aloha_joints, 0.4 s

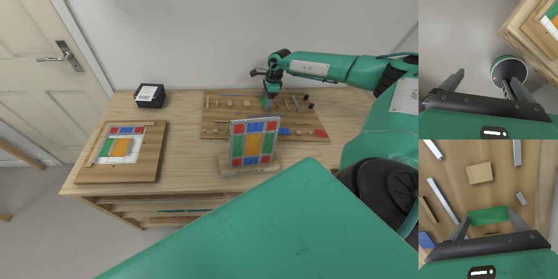R joints 96 74 -110 84 -87 76 -51, 561 -592 30, 0 0 -100, 87 -50 0, 89. L joints 127 83 -100 127 110 -108 47, 384 401 274, 0 0 -100, 0 -100 0, 110. Torso joints 584. Base. Head -28 52. Camera 120 -36 548, 54 -29 -79, -47 -88 0
[2.209, 1.444, -1.745, 2.216, 1.921, -1.883, 0.820, 1.00, 1.674, 1.285, -1.926, 1.458, -1.517, 1.319, -0.884, 0.81, 0.584, 0.000, 0.000, 0.000, -0.489, 0.904]

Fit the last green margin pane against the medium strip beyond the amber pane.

[2.208, 1.444, -1.746, 2.216, 1.920, -1.883, 0.820, 1.00, 1.770, 1.287, -1.919, 1.531, -1.513, 1.416, -0.820, 0.72, 0.584, 0.000, 0.000, 0.000, -0.489, 0.904]
